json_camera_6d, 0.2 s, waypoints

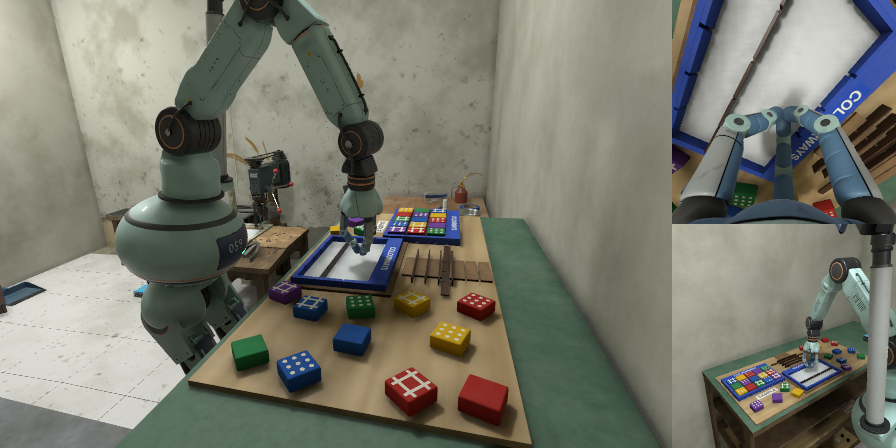R 60 56 885, 3 91 40, 98 5 -20, 0, tips 0 -9 147, 7 3 147, -7 3 147. Base. Camera 366, -5 -96 -29
{"arm": {"position": [0.060, 0.056, 0.885], "rotation": [0.202, -0.400, 0.894, 0.979, 0.052, -0.198], "gripper": 0.000, "thumb": [0.000, -0.009, 0.147], "index": [0.007, 0.003, 0.147], "middle": [-0.007, 0.003, 0.147]}, "base": [0.000, 0.000, 0.000]}

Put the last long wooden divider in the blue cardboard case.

{"arm": {"position": [0.080, 0.053, 0.860], "rotation": [-0.015, -0.386, 0.922, 1.000, -0.018, 0.009], "gripper": 0.028, "thumb": [0.000, -0.024, 0.146], "index": [0.021, 0.011, 0.147], "middle": [-0.021, 0.012, 0.147]}, "base": [0.000, 0.000, 0.000]}
